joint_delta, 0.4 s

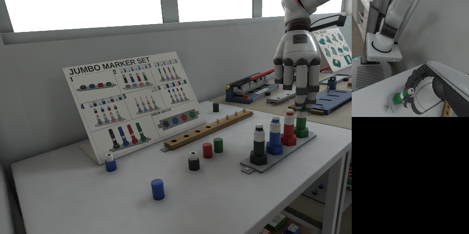R joints 12 19 85 -28 136 165, 504 -25 964, -1 2 -100, -68 73 2, 29, tips 22 41 177, 34 92 178, 9 92 178, -14 56 88, -31 55 80. Torso joints 376. Base. Camera 60 553 1167, 87 -37 -32, -42 -90 -10

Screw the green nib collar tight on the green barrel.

R429527453250649161499t500500500i500500500m500500500r500500504l501500504 B500500500
